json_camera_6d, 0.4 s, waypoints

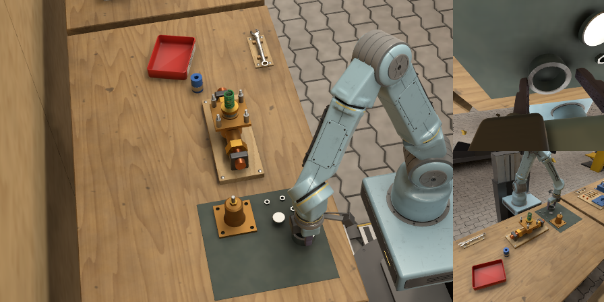R 196 213 1698, 5 64 77, -18 -75 64, 69. Base. Camera 1480, -5 -64 -77
{"arm": {"position": [0.196, 0.213, 1.698], "rotation": [-0.982, 0.174, -0.075, -0.181, -0.749, 0.637], "gripper": 0.069}, "base": [0.000, 0.000, 0.000]}

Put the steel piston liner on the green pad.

{"arm": {"position": [0.195, 0.213, 1.695], "rotation": [-0.982, 0.175, -0.073, -0.181, -0.751, 0.635], "gripper": 0.070}, "base": [0.000, 0.000, 0.000]}
